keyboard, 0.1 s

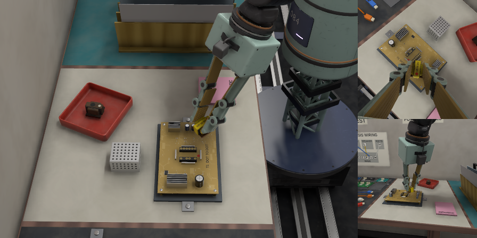R 61 834 729, -34 92 -18, -58 -5 81, 28. Base. Camera 941, 0 75 66, 100 0 0

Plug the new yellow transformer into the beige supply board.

> a3 s5 e4 j1 x12
